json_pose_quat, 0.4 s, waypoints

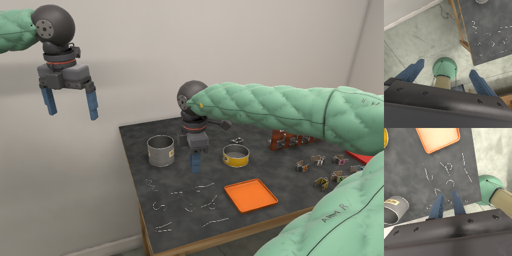R 724 -219 154, 0 0 -100, -89 -46 0, 22. L 637 79 329, 0 0 -100, 0 -100 0, 110. Camera 83 -378 631, 85 22 -47, 25 -97 -1
{"right": {"position": [0.724, -0.219, 0.154], "rotation": [0.002, 0.855, -0.519, -0.001], "gripper": 0.022}, "left": {"position": [0.637, 0.079, 0.329], "rotation": [0.001, -1.000, 0.000, 0.001], "gripper": 0.110}}

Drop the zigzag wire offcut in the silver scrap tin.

{"right": {"position": [0.742, -0.127, 0.091], "rotation": [0.001, 0.714, -0.700, -0.003]}, "left": {"rotation": [0.001, -1.000, 0.000, 0.000]}}
